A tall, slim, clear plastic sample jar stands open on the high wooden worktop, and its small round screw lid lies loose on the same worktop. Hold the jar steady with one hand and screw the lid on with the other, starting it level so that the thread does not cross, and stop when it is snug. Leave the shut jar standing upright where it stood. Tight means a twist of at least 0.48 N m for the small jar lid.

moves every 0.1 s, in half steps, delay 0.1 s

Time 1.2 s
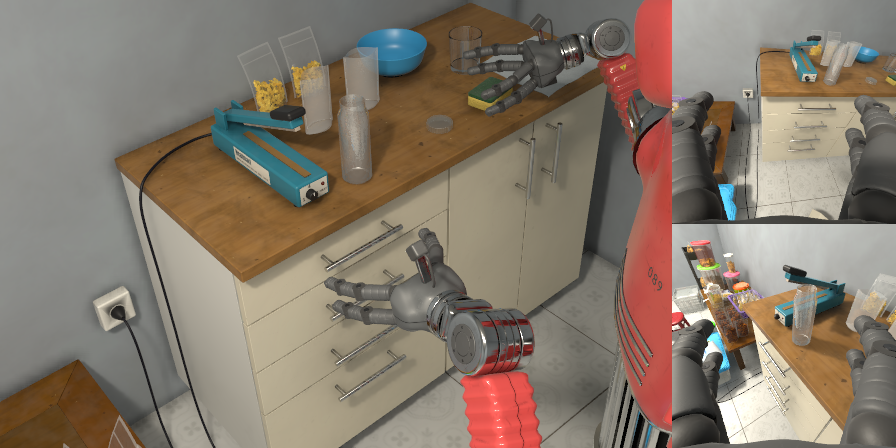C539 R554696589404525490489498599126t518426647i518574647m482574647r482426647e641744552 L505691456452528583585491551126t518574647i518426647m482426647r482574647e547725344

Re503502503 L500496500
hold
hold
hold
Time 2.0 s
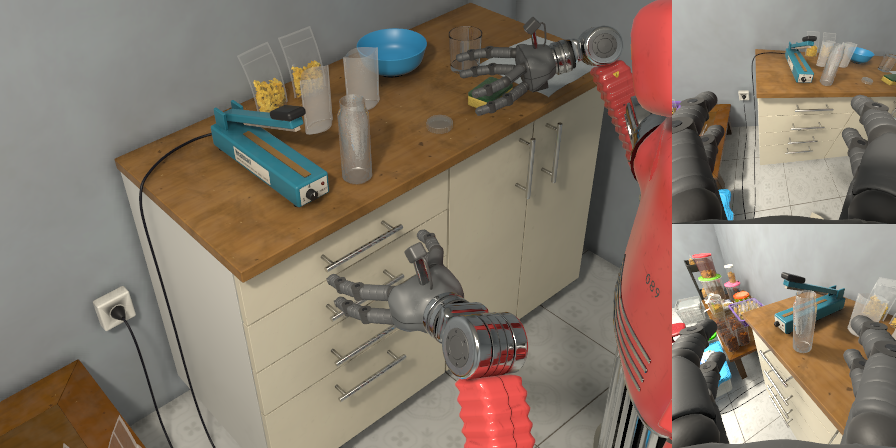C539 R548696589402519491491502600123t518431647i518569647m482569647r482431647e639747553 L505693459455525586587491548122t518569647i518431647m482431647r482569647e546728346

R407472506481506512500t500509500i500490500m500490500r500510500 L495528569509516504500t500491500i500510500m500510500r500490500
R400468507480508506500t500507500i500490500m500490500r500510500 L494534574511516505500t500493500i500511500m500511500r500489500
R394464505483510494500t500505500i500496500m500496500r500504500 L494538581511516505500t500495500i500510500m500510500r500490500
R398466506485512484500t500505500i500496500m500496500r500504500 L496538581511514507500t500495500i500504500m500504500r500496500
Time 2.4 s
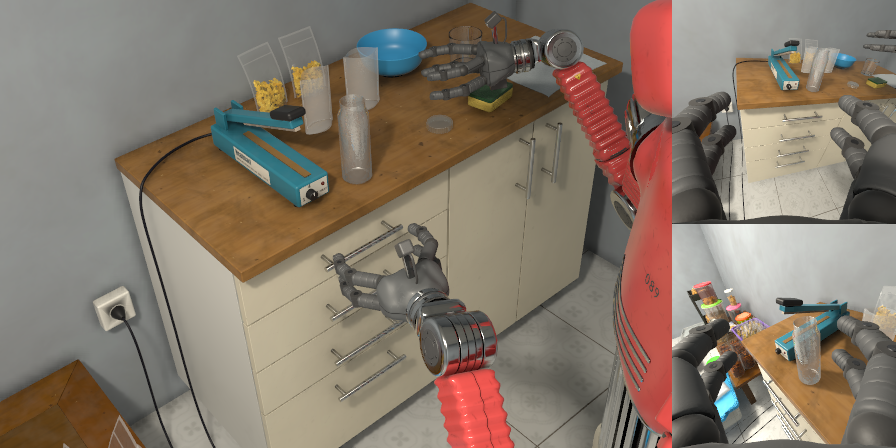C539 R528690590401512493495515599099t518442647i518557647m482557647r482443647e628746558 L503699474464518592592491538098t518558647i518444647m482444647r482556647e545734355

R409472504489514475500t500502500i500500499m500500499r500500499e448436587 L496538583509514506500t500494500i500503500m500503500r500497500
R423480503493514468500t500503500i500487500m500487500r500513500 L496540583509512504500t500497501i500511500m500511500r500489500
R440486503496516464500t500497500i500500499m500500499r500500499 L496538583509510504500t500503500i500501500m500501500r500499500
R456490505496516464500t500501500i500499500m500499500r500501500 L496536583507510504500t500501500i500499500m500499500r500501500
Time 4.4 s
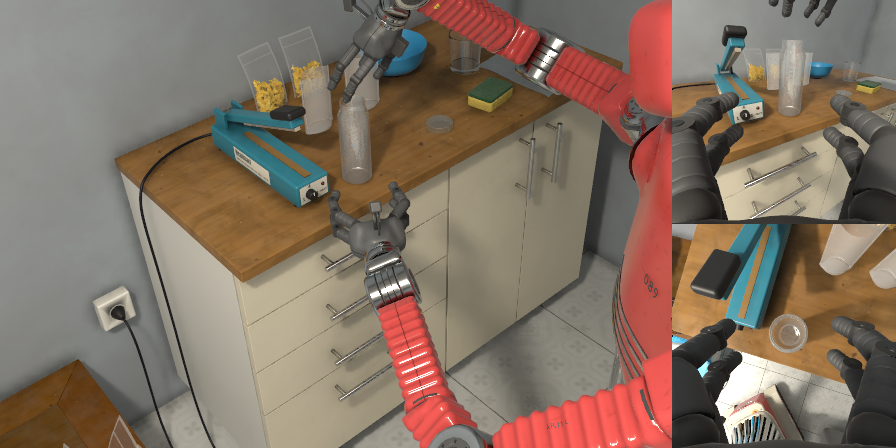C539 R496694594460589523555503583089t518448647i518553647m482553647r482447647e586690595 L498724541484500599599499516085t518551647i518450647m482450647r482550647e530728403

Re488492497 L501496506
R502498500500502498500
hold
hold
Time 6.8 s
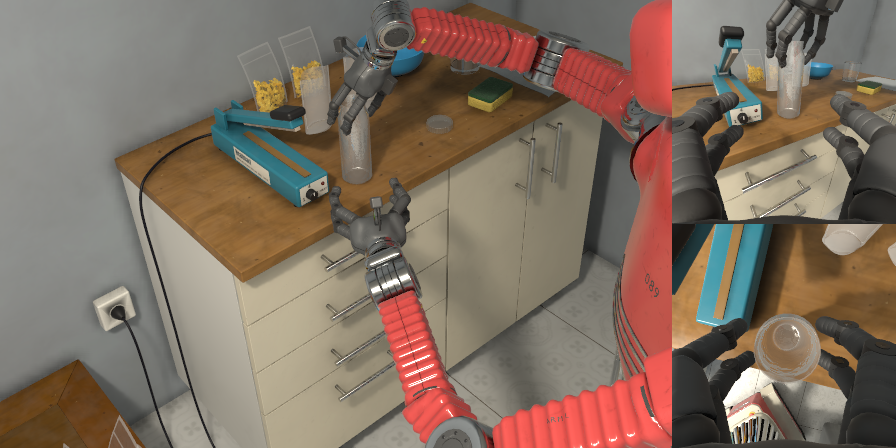C539 R493714596465590524558500581061t518460647i518536647m482536647r482464647e589691595 L498724542484500599599500516085t518551647i518450647m482450647r482550647e530727405

Rt500505500i500495500m500495500r500505500
Rt500505500i500495500m500495500r500505500
Rt500505500i500495500m500500499r500500499
Rt500506500i500499500m500501500r500500499
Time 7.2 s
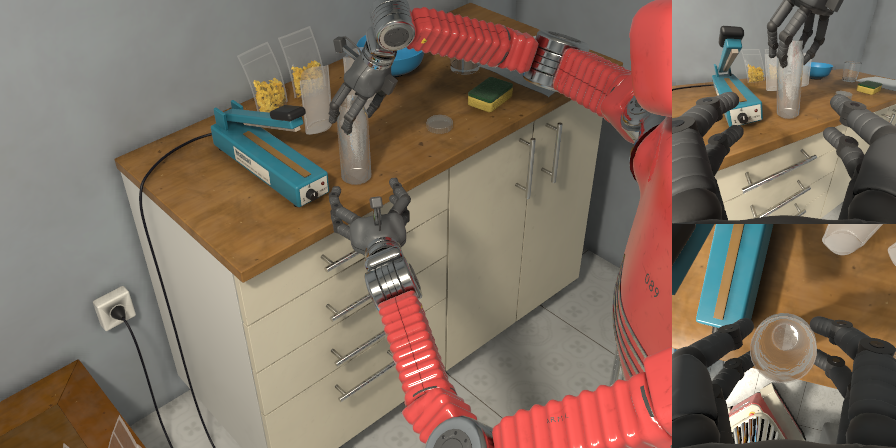C539 R493714596465590524558500581051t518465647i518532647m482533647r482466647e588691595 L498724542484500599599500516085t518551647i518450647m482450647r482550647e530727405

Rt500506500m500501500r500500499
Rt500506499r500500501
Rt500502499i500497499m500498499r500501500
R503486497t500506498i500488498m500489498r500510499
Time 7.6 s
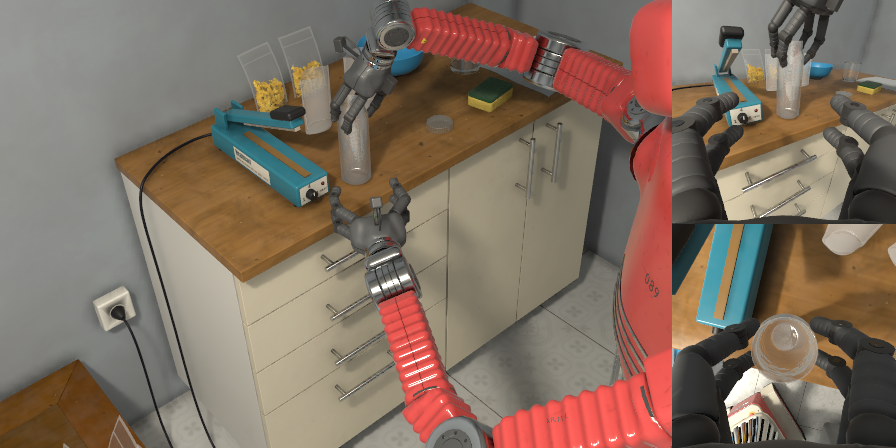C539 R493714596465590524558500581045t518471647i518532647m482535647r482465647e588691595 L498724542484500599599500516085t518551647i518450647m482450647r482550647e530727405

R502472492t500511497i500481495m500481496r500518496
R504462474t500514496i500479494m500479495r500521495
R504458454t500514496
R507462432i500482495
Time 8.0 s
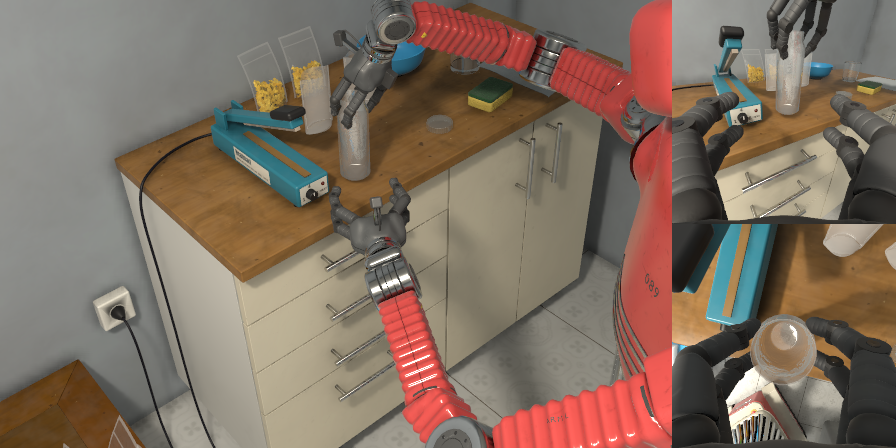C539 R493709593465590524558500581040t519472646i518528646m482531646r482467646e587690595 L498724542484500599599500516085t518551647i518450647m482450647r482550647e530727405

R506472415e469494491
R508484408e473484494
R509494412e477478495
R509502422e480480496
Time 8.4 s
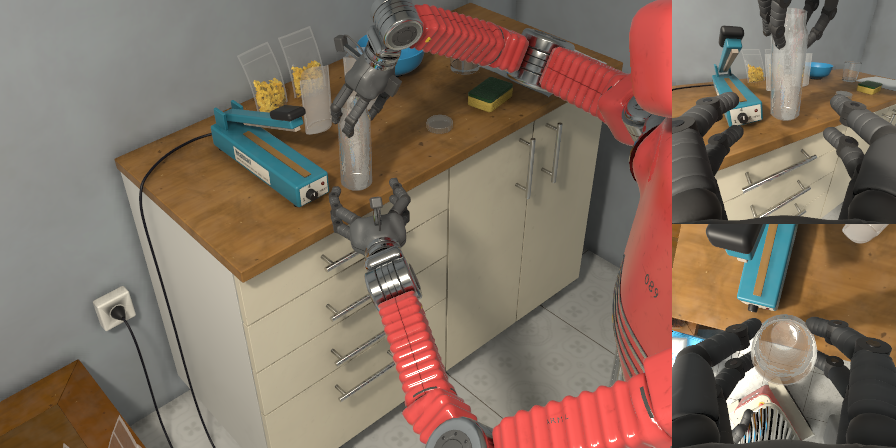C539 R494704576465590525558500581039t519473646i518528646m482532646r482467646e581689593 L498724542484500599599500516085t518551647i518450647m482450647r482550647e530728405

R508508436e481490494
R506512456
R502514472
R503510488
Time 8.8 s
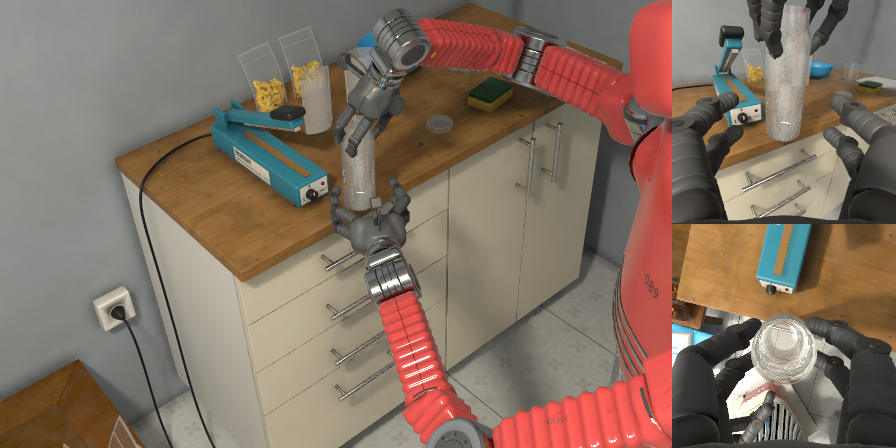C539 R495707563465590525558500581039t519473646i518528646m482532646r482467646e577687592 L498724542484500599599500516085t518551647i518450647m482450647r482550647e530728405

hold
hold
hold
L498498516t500498500i500501500m500501500r500499500
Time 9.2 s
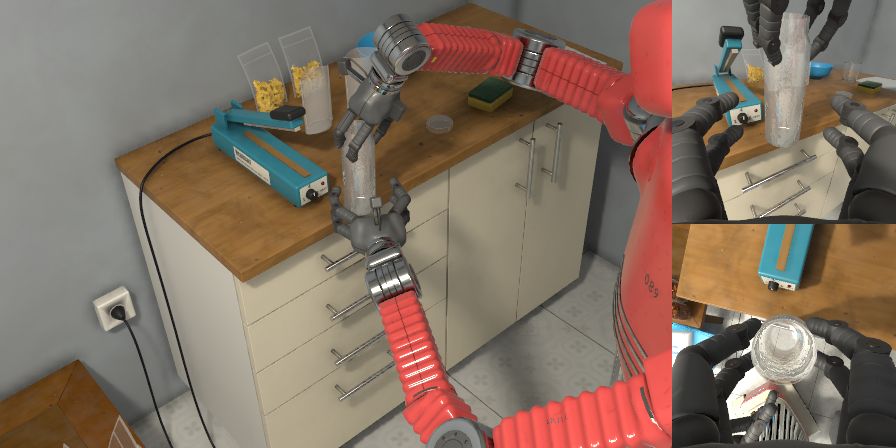C539 R495708563465590524558500581039t519473646i518528646m482532646r482467646e577687592 L498724542484500599599500516085t518551647i518450647m482450647r482550647e530728405

L494498536500502500500t500495500i500504500m500504500r500496500
L492498556
L489498561i500504500m500504500r500496500
L490498561t500498500i500504500m500504500r500496500
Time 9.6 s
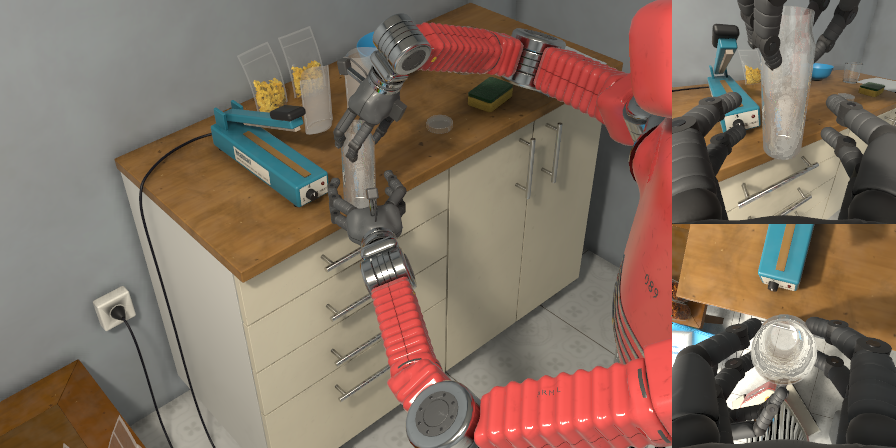C539 R495708563465590524558500581039t519473646i518528646m482532646r482467646e577687592 L497724552485500599599499515077t518546647i518453647m482453647r482547647e524714414

R502496498 L490496555i500504500m500504500r500496500
L493498541t500498500i500504500m500504500r500496500
L496496528500500502500t500497500i500504500m500504500r500496500
L499496514t500497500i500505500m500505500r500495500
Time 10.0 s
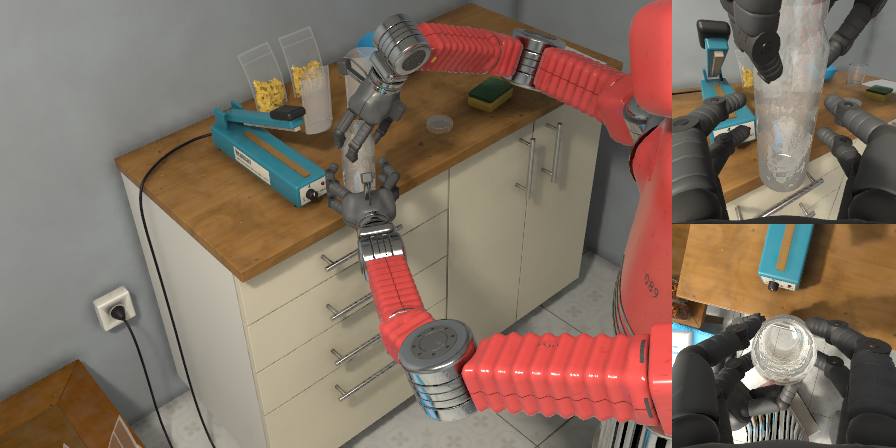C539 R495708563465590524558500581039t519473646i518528646m482532646r482467646e577687592 L495724561485500599599500515071t518545647i518457647m482457647r482543647e523705424

Lt500496500i500505500m500505500r500495500
Lt500495500i500505500m500505500r500495500
Lt500495500i500505500m500505500r500495500
Lt500495500i500505500m500505500r500500499
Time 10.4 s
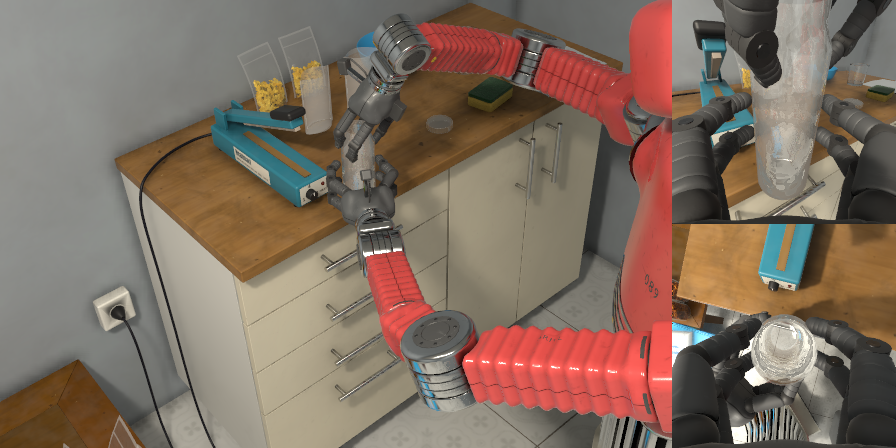C539 R495708563465590524558500581039t519473646i518528646m482531646r482467646e577687592 L495724562485500599599500515061t518539647i518463647m482463647r482538647e523703427

Lt500499500i500505500m500505500
Li500501500m500501500r500499500
Lt500488497i500516496m500516496r500481497
Lt500476494i500530490m500530490r500466491
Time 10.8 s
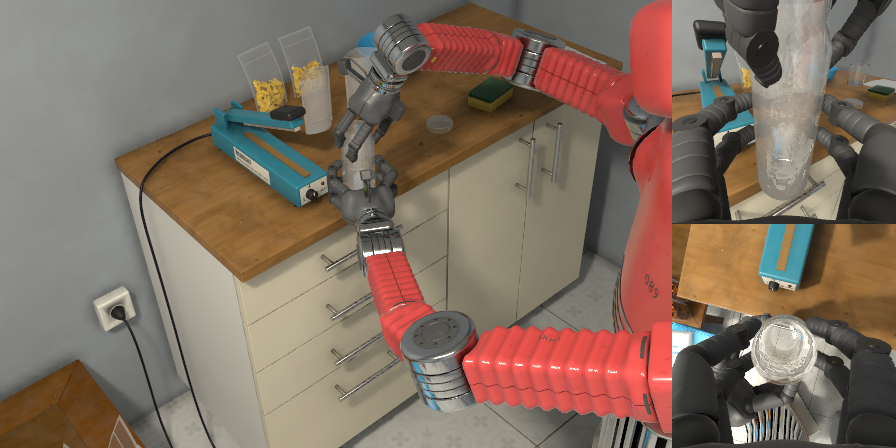C539 R495708563465590524558501581039t519473646i518528646m482531646r482467646e577687592 L495724562485500599599500515057t518539647i518466647m482465647r482538647e523703426

Lt500468490i500541483m500541483r500456483
Rt500509498i500487497m500486497r500515497 Lm500540484r500459484
Rt500503499i500496499m500495499r500505499 Lt500471491r500460485
Rt500499500i500501500m500501500r500500501
Rt500499500r500499500
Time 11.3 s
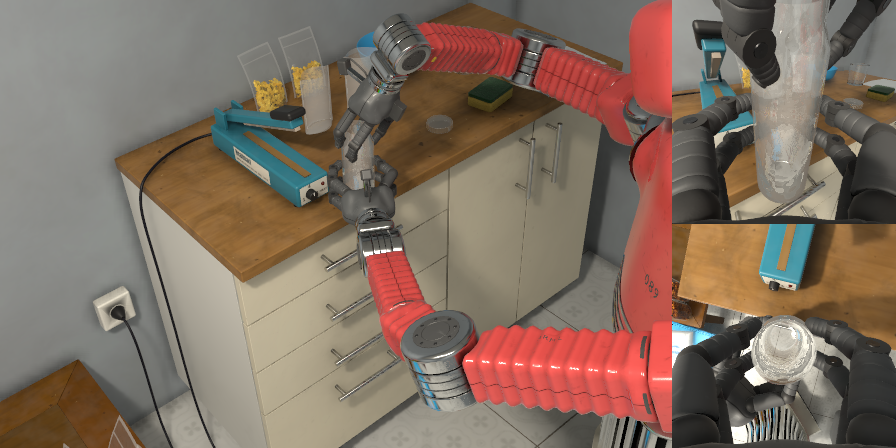C539 R495708563465591524558501581040t519472646i518528646m482531646r482466646e577687592 L495724562485500599599500515050t518534646i518468646m482468646r482533646e523703427

Rt500499500i500501500m500502500
Rt500499500i500501500
Rt500497500i500503500m500504500r500499500
Rt500492500i500509500m500507500r500494500
Rt500489500i500510500m500508500r500491500
Rt500493500m500505500
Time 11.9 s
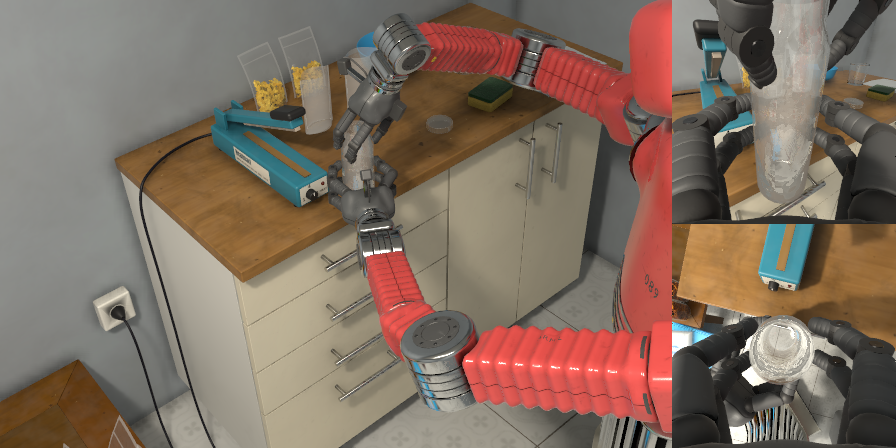C539 R495708563465590524558500581053t519465646i518534646m482537646r482461647e577687592 L495724562485500599599500515050t518534646i518468646m482468646r482533646e523703426

Rr500498500
Rr500502500
R502494500t500498500i500503500m500502500r500501500
R502474498t500494500i500506500m500506500r500497500e496484501
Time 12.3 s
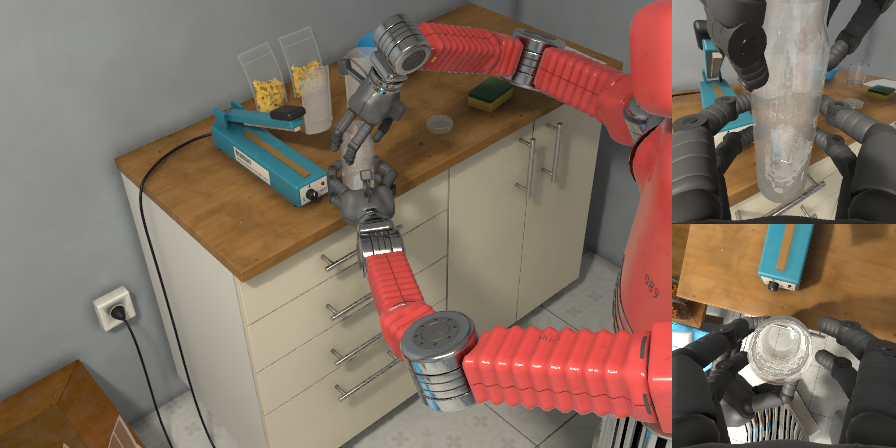C539 R495708563465590524558500581064t519460646i518540646m482540646r482457647e577687592 L495724562485500599599500515050t518534646i518468646m482468646r482533646e523703426

R505452497t500498500i500502500m500502500r500499500e492468500
R504444499505494497500t500497500i500504500m500504500r500497500e488460499
R507444504510488494500r500499500e490456500
R513442517515482489500e499454504
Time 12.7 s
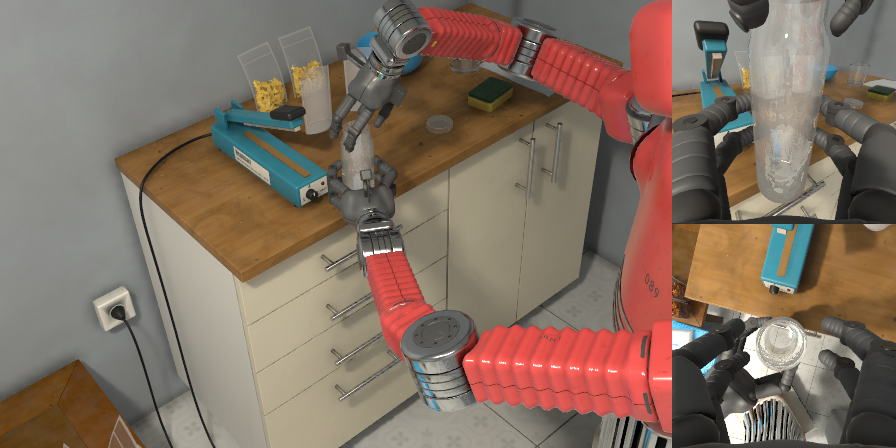C539 R496698563466590526555496584073t519456646i518544646m482545646r482455647e575680592 L495724562485500599599500515050t518534646i518468646m482468646r482533646e523703426

R523438534517478487500e513448507
R539446556518476485500e541450517
R551464575516476485500
R557488586514476485500
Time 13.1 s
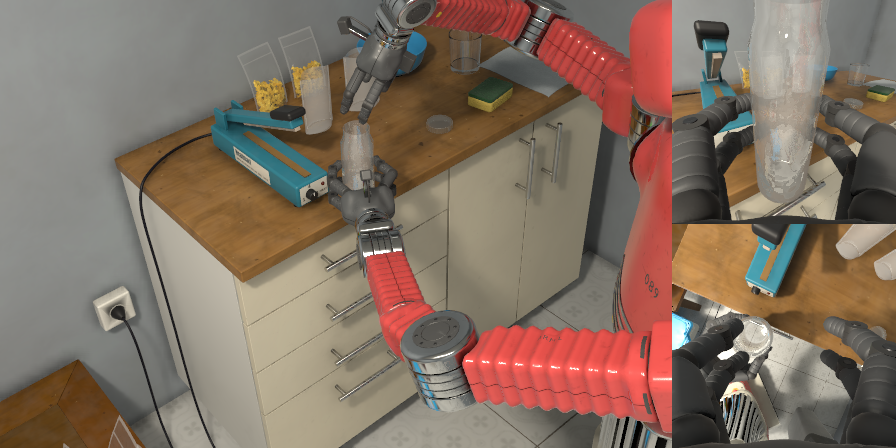C539 R503688574470590532539481590074t519455646i518545646m482546646r482455647e582671595 L495724562485500599599500515050t518534646i518468646m482468646r482533646e523703427

R556504588514474485500
R557516586512474484500
R557524586512474484500
R556532588510472484500
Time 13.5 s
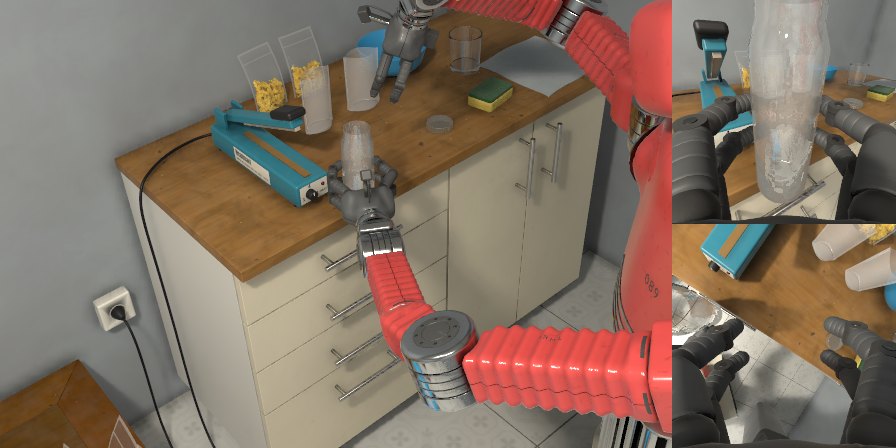C539 R513690590474590534522471593074t519455646i518545646m482546646r482455647e595671598 L495724562485500599599500515050t518534646i518468646m482468646r482533646e523703427

R553538585508472483500
R551542583505472485500
R552546581505472485500
R550550581505472485500
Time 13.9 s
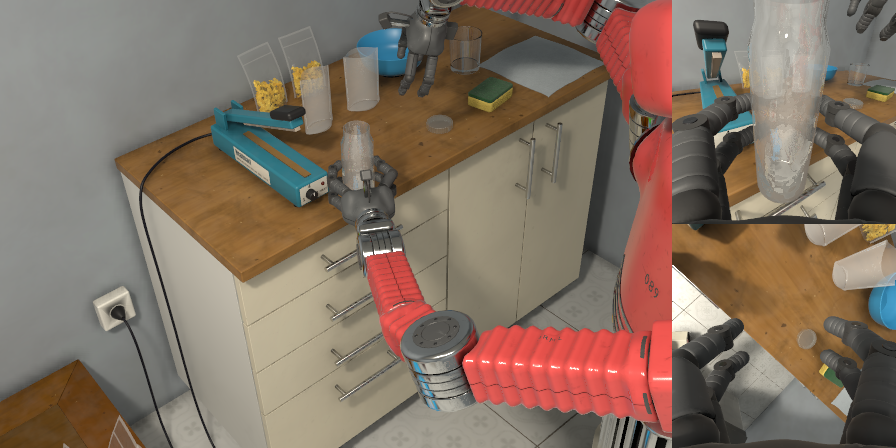C539 R524699608477591534499465594074t519455646i518545646m482546646r482455647e612671600 L495724562485500599599500515050t518534646i518468646m482468646r482533646e523703427

R546552578505472485500
R544558577503470484500
R541560573502470484500
R540566570502470484500
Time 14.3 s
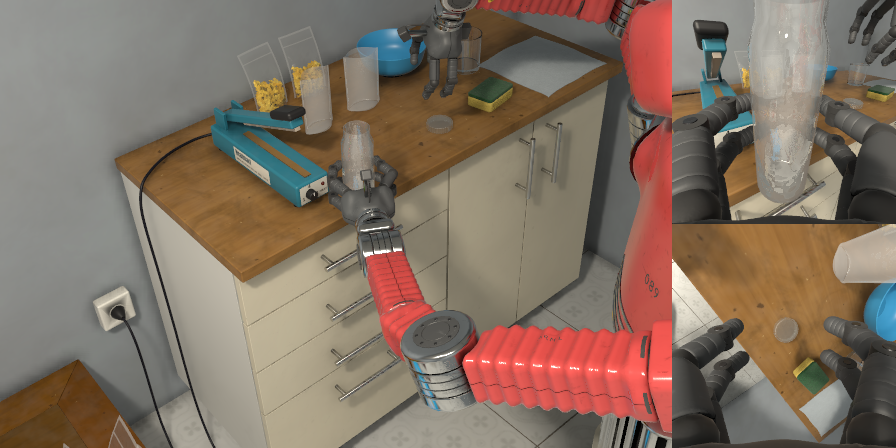C539 R534713626482593531473464589074t519455646i518545646m482546646r482455647e626668599 L495724562485500599599500515050t518534646i518468646m482468646r482533646e523703427

R533564563499472485500
R525562553499472485500
R516556538497470487500
R509546525498474489500
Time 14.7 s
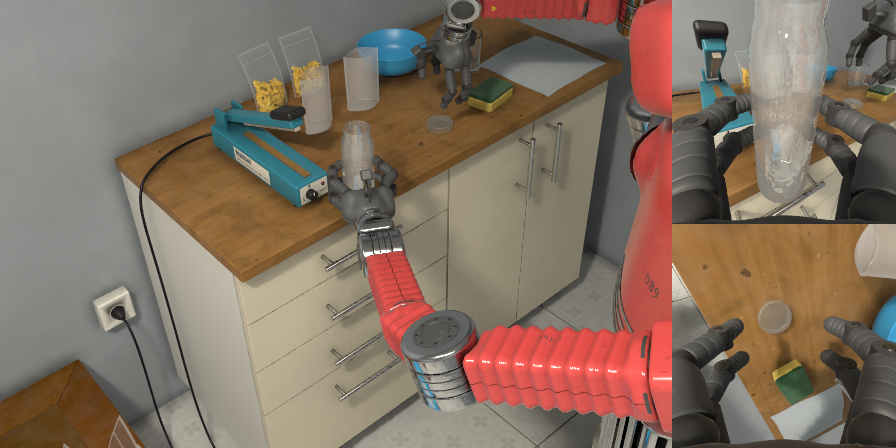C539 R540726637486595527451470582074t519455646i518545646m482546646r482455647e627668598 L495724562485500599599500515050t518534646i518468646m482468646r482533646e523703427

R505534515498480491500
R501518506499490496500
R500504502
hold
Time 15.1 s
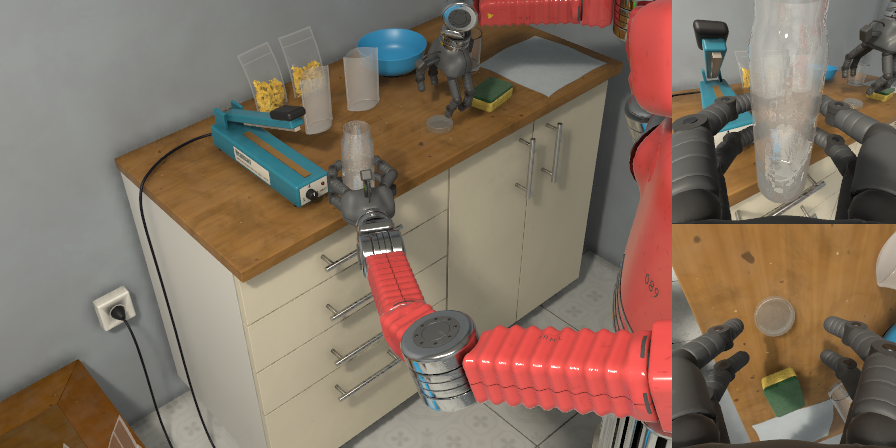C539 R540731639487596525443472577074t519455646i518545646m482546646r482455647e626669599 L495724562485500599599500515050t518534646i518468646m482468646r482533646e523703427

R502496498500500500500
R500498500498500500500t500502500i500498500m500498500r500502500
R498508502491500496500t500505500i500494500m500494500r500505500
R495522503482500490500
R494538507474500486500t500504500i500495500m500495500r500505500
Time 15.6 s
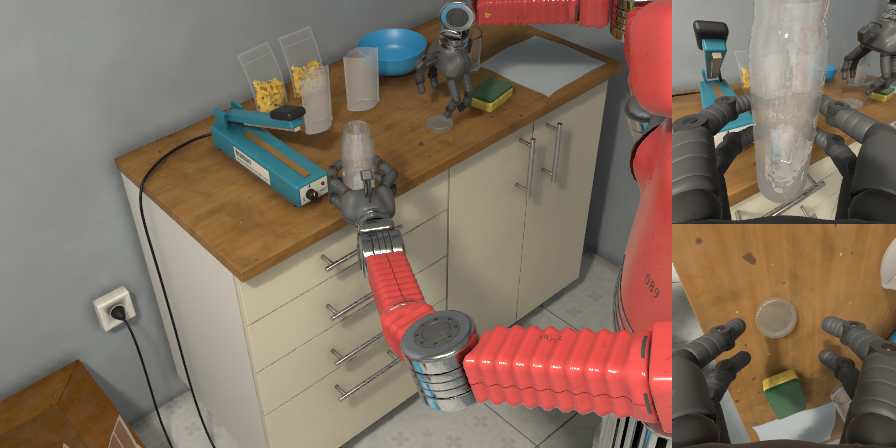C539 R540733639489597520442477578068t519458646i518542646m482542646r482458647e624669599 L495724562485500599599500515050t518534646i518468646m482468646r482533646e523703427

R494546507472500486500t500513499i500482498m500482498r500518498
R497550505476500487500t500502500i500496500m500496500r500504500
R498548502484500490500i500501500m500501500r500499500
R500538500t500499501i500503501m500503501r500497501
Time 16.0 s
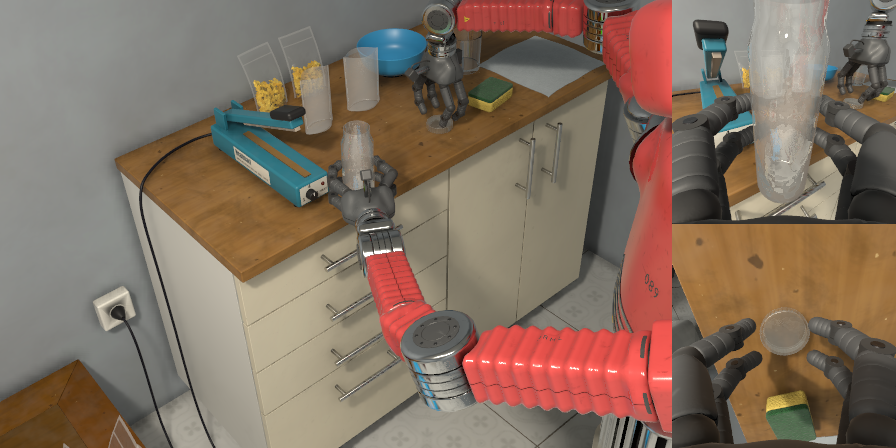C539 R539744640499600501441499581054t519464646i518533646m482534646r482466646e611675600 L495724562485500599599500515050t518534646i518468646m482468646r482533646e523703426

R500526500496500499500t500504501i500496501m500496501r500504501
R502512500t500505500i500496500m500496500r500505500
Rt500505500i500495500m500495500r500505500
Rt500506500i500495500m500495500r500506500
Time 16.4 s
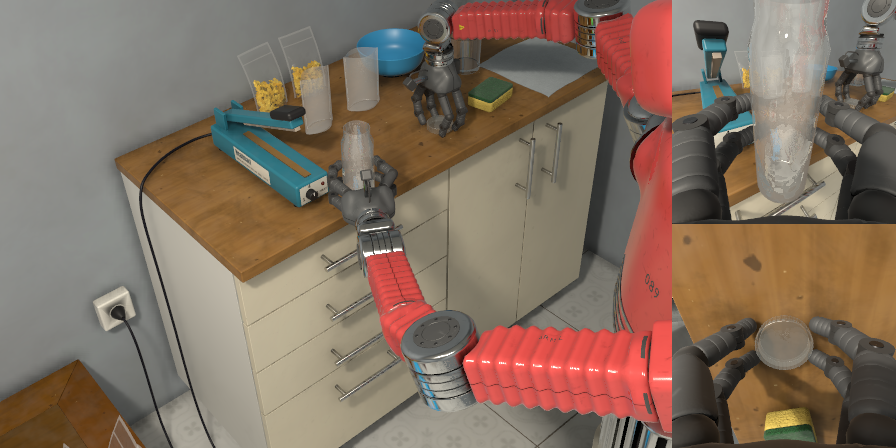C539 R539748640500600499441501581048t519468647i518531646m482532646r482468647e609676600 L495724562485500599599500515050t518534646i518468646m482468646r482533646e523703427

hold
Rt500505500i500495500m500501500r500501500
Rt500502499i500499499m500498499r500503499
Rt500512496i500484495m500482495r500518495
R502496500502498500500t500522492i500469488m500467488r500533488
R500480498503494505500t500528488i500460481m500458482r500542481
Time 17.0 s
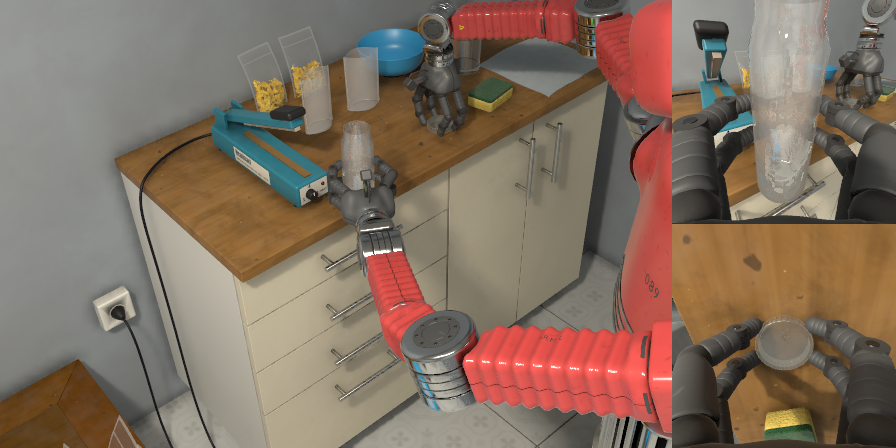C539 R539748640500600499441501581038t519474646i518527646m482530646r482470646e609676600 L495724562485500599599500515050t518534646i518468646m482468646r482533646e523703427

R501460496506490511500i500462482m500460482
R498436489508486518500
R496418483512482521500t499522491i500467485m500465485r500538484
R487406468513482523500t499516494i500475490m500472490r500531489
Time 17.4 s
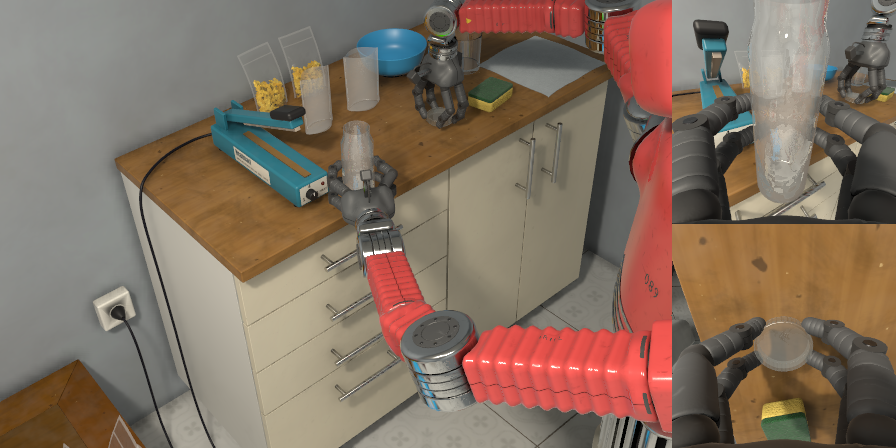C539 R538739638491600504435491575032t520477645i518524645m482528646r482471646e618671600 L495724562485500599599500515050t518534646i518468646m482468646r482533646e523703427

R479402456513484523500e552488495
R472402443514482521500m500471490e538492494
R467408435513480517500
R463418428512480513500
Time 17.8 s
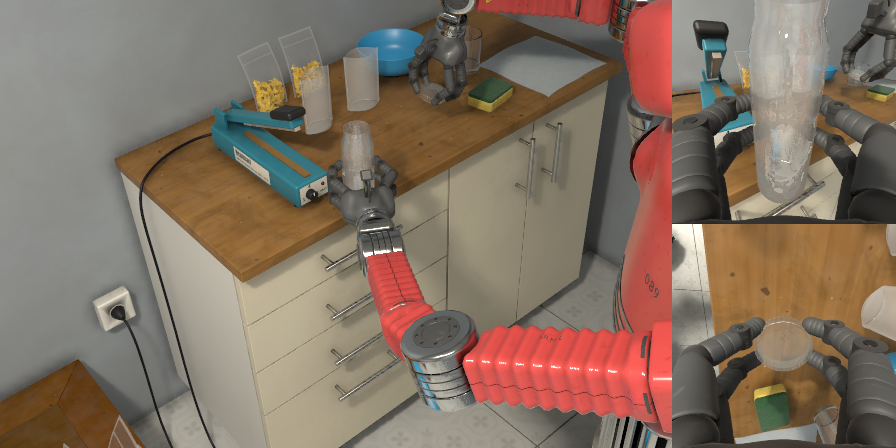C539 R533720629475596512429473565033t520476645i518524645m482528646r482470646e626669599 L495724562485500599599500515050t518534646i518468646m482468646r482533646e523703427

R458424421512480511500
R455430416510480508500
R454436414509478504500
R452442412510478500500
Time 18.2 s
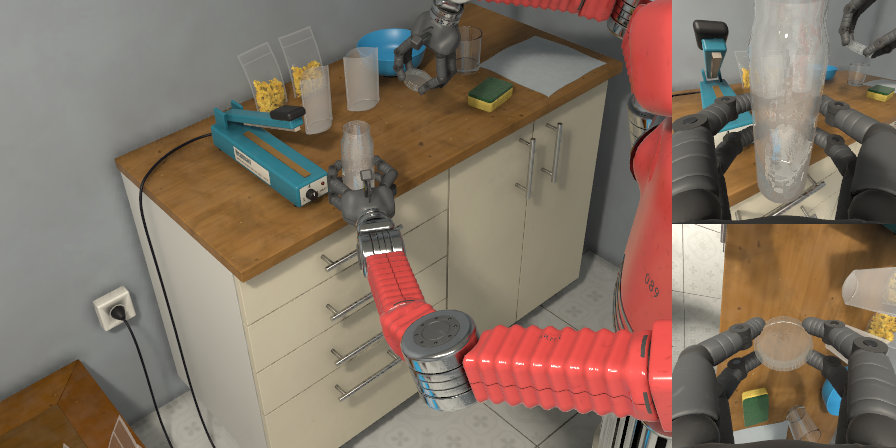C539 R524705613466593515422463551033t520476645i518525645m482528646r482470646e622669599 L495724562485500599599500515050t518534646i518468646m482468646r482533646e523703427

R449446409509478498500
R447452406507478495500
R447458406506478493500
R447464406504480491500
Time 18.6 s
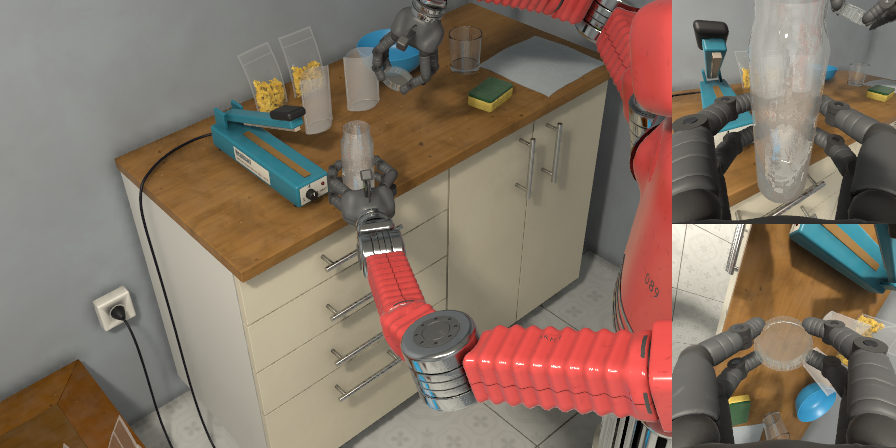C539 R513694594466593516415462536033t520476645i518525645m482528646r482470646e604671600 L495724562485500599599500515050t518534646i518468646m482468646r482533646e523703427

R446468404501480486500e387498483
R447478406498482481500
R448484411495482476500
R455498425492484472500e405478465
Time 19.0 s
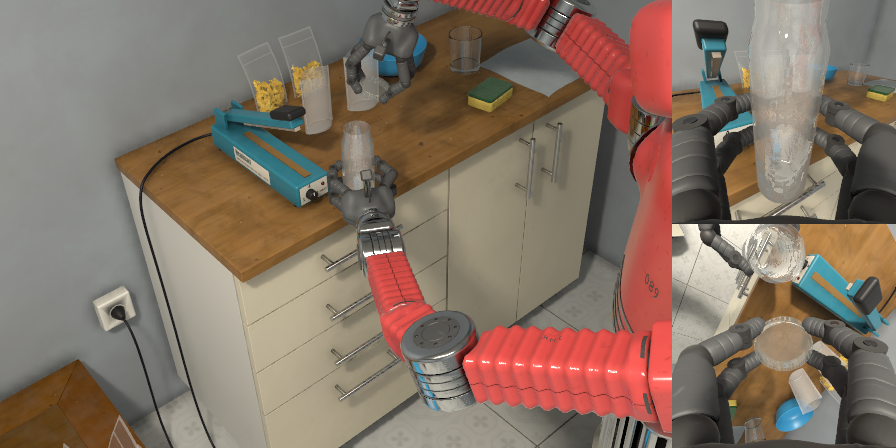C539 R502689574474596512407472523033t520476645i518525645m482528646r482470646e580671594 L495724562485500599599500515050t518534646i518468646m482468646r482533646e523703426

R464506441488488469500e424466465
R478514462488490471500e447468472
R488516481489492475500e465480480
R497512495493494484500e478490487
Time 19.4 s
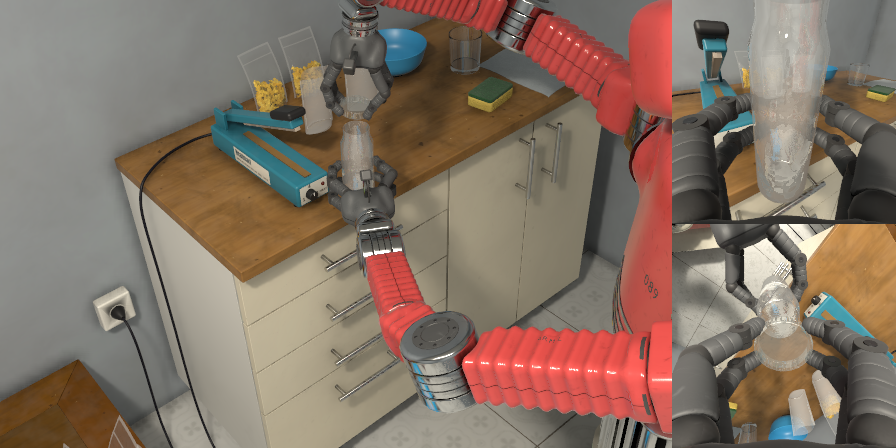C539 R495691564493600504402492517033t520476645i518525645m482528646r482470646e569665589 L495724562485500599599500515050t518534646i518468646m482468646r482533646e523703426

hold
R502498498 L502496498
Ri501474490m501471489r501531489
Ri501474490m501471489r501531489
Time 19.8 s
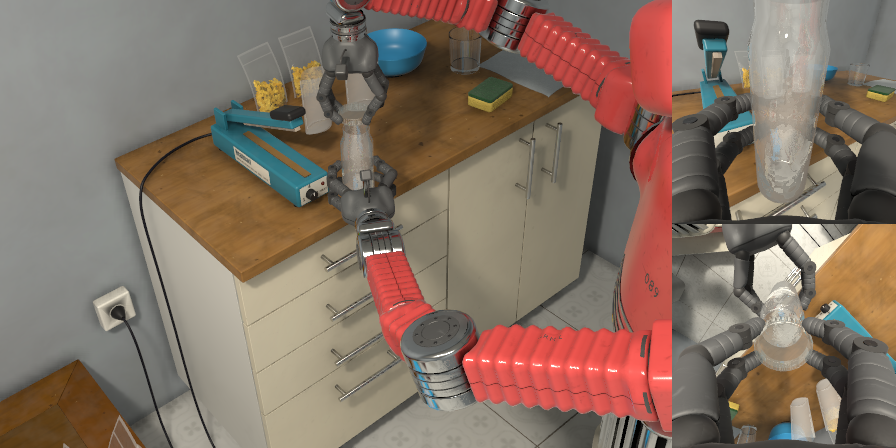C539 R495693563500600501401500514033t520476645i518525645m482528646r482470646e567664588 L495724562485500599599500515050t518534646i518468646m482468646r482533646e523703426

R503500495498500500500t498517495i501474490m501471490r501531489
R504502491i501474490m501471490r501531489e505494503
R504506493i501474490m501471489r501531489e505490503
R503508497i501474490m501471490r501531489e507494504
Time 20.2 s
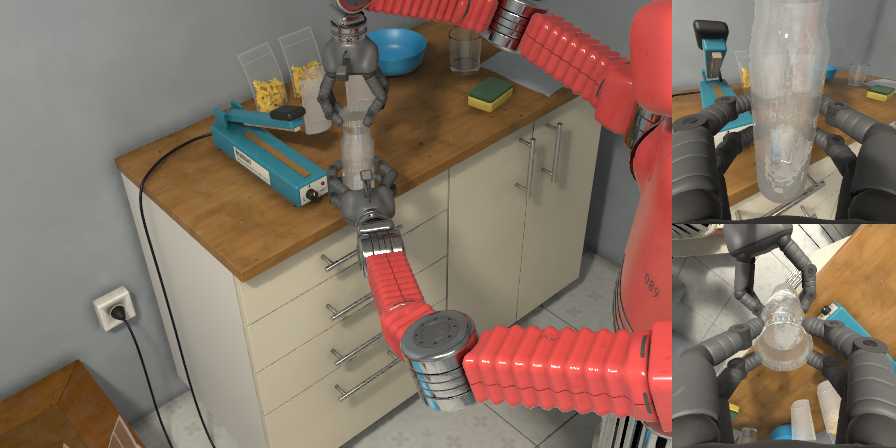C539 R495693562500600500401500514033t519475646i518524645m482528646r482470646e567663588 L495724562485500599599500515050t518534646i518468646m482468646r482533646e523703426

R502510500t499518494i501474490m501471490r501531489
R502512500498502500500i501474490m501471490r501531489
R502514500500508500500i501474490m501471489r501531489
R502512498500516500500i501474490m501471489r501531489
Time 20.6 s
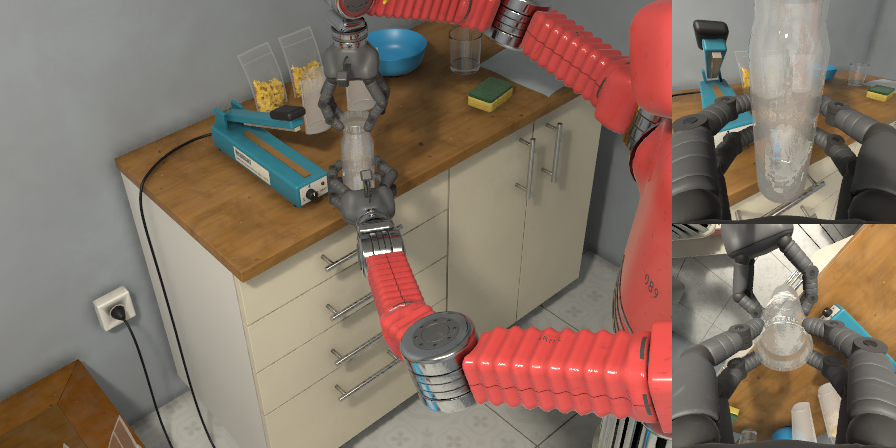C539 R495696562500600500401500515033t519475646i518524645m482528646r482470646e568664588 L495724562485500599599500515050t518534646i518468646m482468646r482533646e523703426

R502508498500526500500i501474490m501471490r501531489
R502508500500534500500t499519493i501473489m501469488r501533488 L502494500500500500500
R502510500500538500500t499522492i501469487m501465486r501536486
R502512500500538500500t499524490i501466484m501462483r501540483
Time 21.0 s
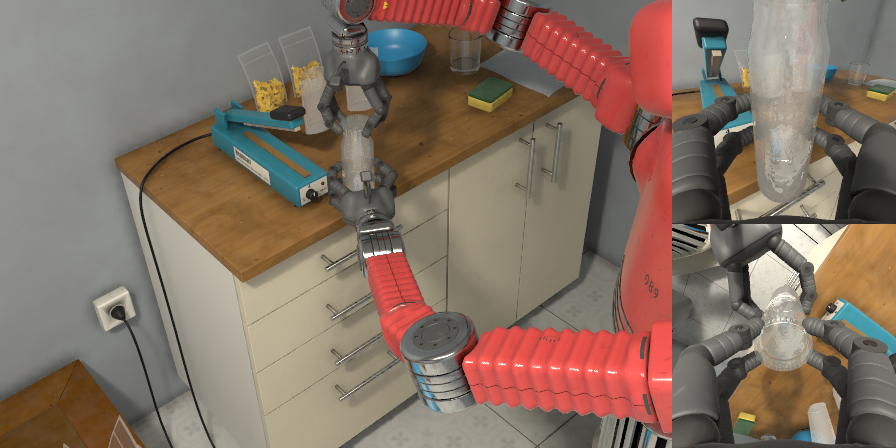C539 R495698561500600499406500534033t519475646i518524645m482528646r482470646e569665589 L495725562485500599599500515050t518534646i518468646m482468646r482533646e523703426

R502510500502536500500t499526489i501464483m501460482r501542481
R502508500502532498500i501465484m501460482r501541482
R502504500502520500500t499522491i501468486m501464485r501537484
R502502500500508500500t499523491i501467486m501462484r501539484
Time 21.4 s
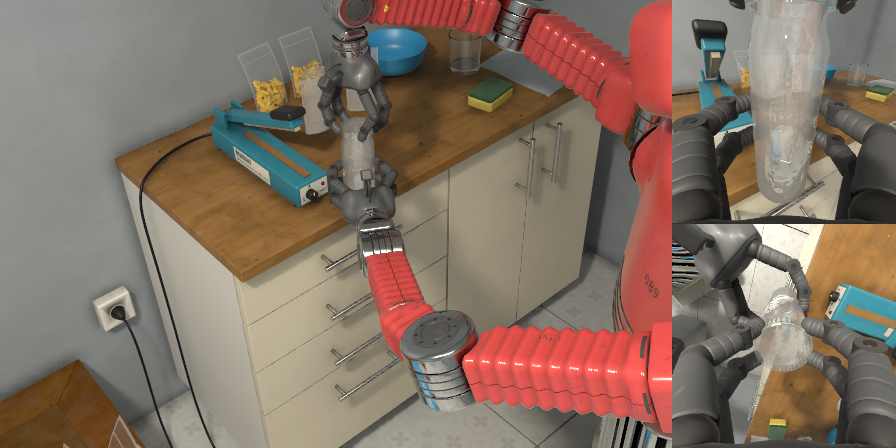C539 R495699561500600500417500555032t519476646i518524645m482528646r482471646e569665589 L495724562485500599599500515050t518534646i518468646m482468646r482533646e523703426

R504502501t499525490i501465484m501461482r501541482
Ri501465484m501461482r501541482
R504502501500508498500i501465484m501461482r501541482
R504502501500546498500i501465484m501461483r501541482
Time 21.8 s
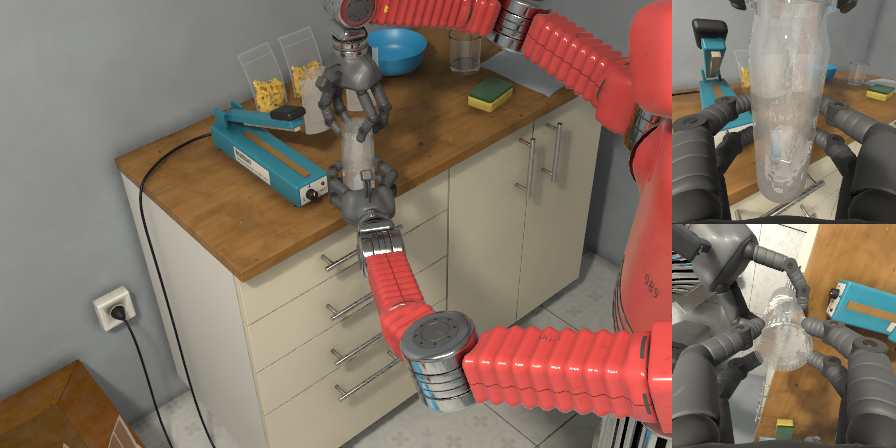C539 R495699561499600500417500556032t519476646i518524645m482528646r482471646e569665589 L495724562485500599599500515050t518534646i518468646m482468646r482533646e523703426

R502502500500586500500i501465484m501461483r501541482e500496500
R502502500500610500500i501465484m501461482r501541482
R504502501500618498500i501465484m501461482r501541482
R504504501498618498500i501465484m501461482r501541482
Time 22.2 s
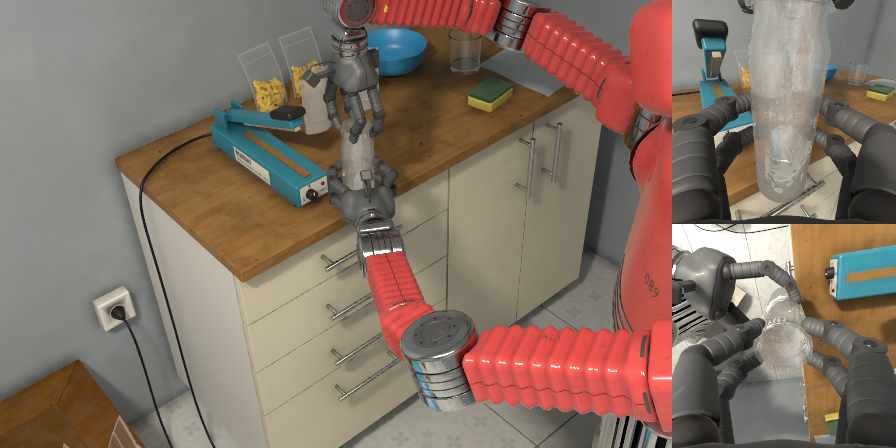C539 R495699561499600500464500593032t519476646i518524645m482528646r482471646e569665589 L495724562485500599599501515050t518534646i518468646m482468646r482533646e523703426

R504502499498618500500i501465484m501461482r501541482
R504502499500616500500i501465484m501461482r501541482e505494503
R504502499500618498500i501465484m501461482r501541482
R502502498498616498500i501465484m501461482r501541482
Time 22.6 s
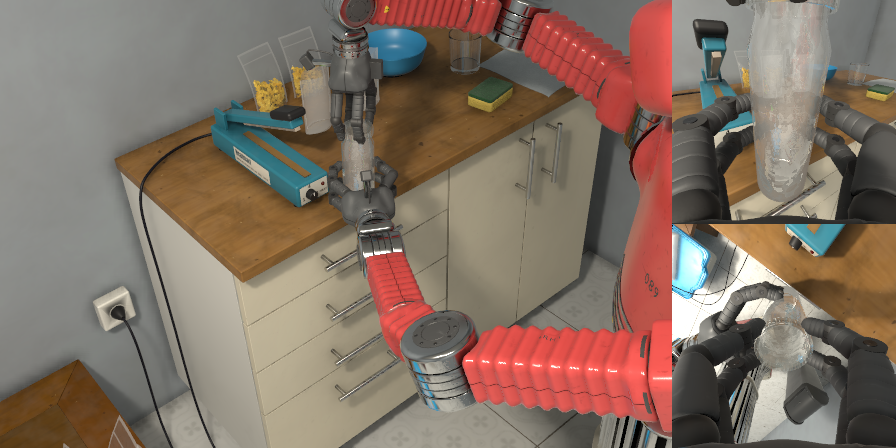C539 R495700562499600500544500590032t519476646i518524645m482528646r482471646e569664589 L495724562485500599599501515050t518534646i518468646m482468646r482533646e523703426

R502502498498618498500i501465484m501461482r501541482
R504502499498618500500i501465484m501461482r501541482
R505502497498616500500i501465484m501461482r501541482
R503502497498616498500i501465484m501461482r501541482e498496500
